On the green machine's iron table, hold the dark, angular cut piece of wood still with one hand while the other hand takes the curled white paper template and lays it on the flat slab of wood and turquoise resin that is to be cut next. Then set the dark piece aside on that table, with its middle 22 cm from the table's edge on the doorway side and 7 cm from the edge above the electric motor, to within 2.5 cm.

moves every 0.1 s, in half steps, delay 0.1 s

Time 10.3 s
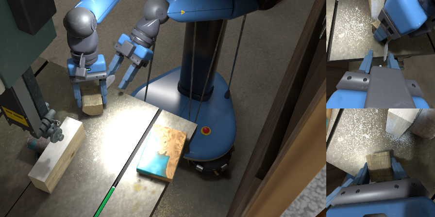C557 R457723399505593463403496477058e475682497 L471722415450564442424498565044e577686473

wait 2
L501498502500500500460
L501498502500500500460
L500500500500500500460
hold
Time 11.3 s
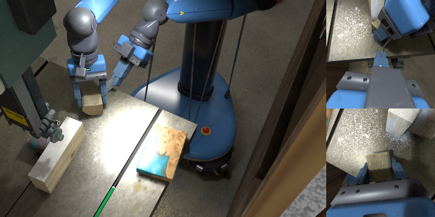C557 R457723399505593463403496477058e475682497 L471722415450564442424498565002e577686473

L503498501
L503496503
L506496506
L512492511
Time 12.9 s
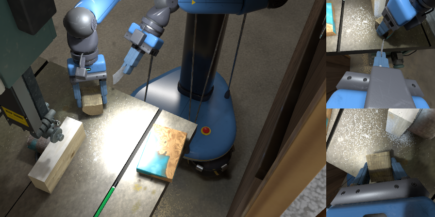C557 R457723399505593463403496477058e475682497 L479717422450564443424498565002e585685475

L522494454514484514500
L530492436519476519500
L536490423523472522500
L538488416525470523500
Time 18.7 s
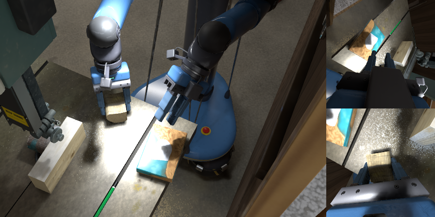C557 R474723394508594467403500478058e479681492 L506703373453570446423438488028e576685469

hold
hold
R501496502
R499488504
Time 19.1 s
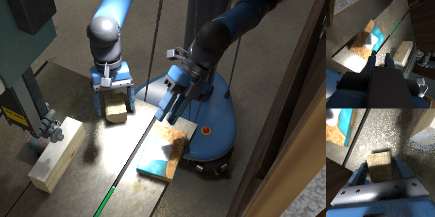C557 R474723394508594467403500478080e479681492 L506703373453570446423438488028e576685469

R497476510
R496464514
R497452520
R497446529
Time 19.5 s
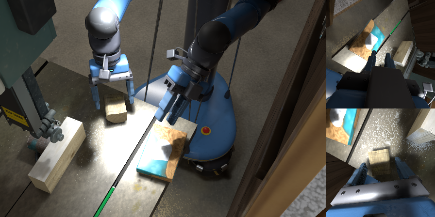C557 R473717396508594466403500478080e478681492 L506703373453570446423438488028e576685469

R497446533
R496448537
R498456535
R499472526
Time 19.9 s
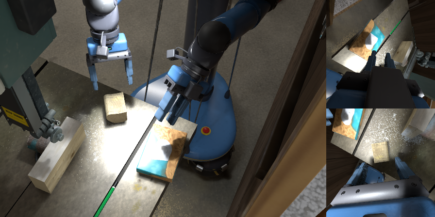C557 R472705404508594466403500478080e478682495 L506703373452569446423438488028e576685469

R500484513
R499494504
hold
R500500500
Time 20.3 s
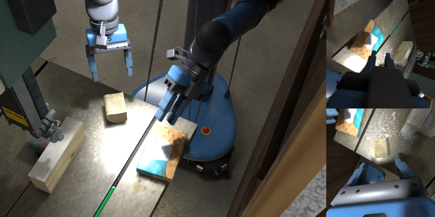C557 R472702406508594467403500478080e478682497 L506703373453570446423438488028e576685469

hold
hold
hold
hold
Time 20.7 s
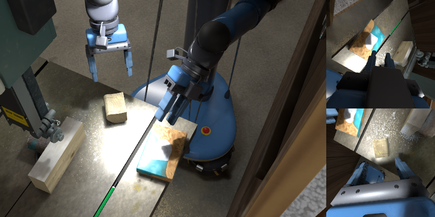C557 R472702406508594467403500478080e478682497 L506703373453570446423438488028e576685469

hold
hold
hold
hold
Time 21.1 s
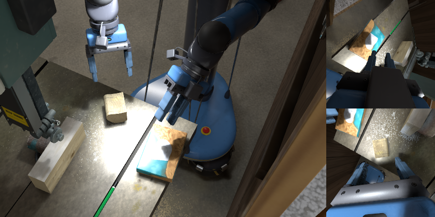C557 R472702406508594467403500478080e478682497 L506703373453570446423438488028e576685469

done
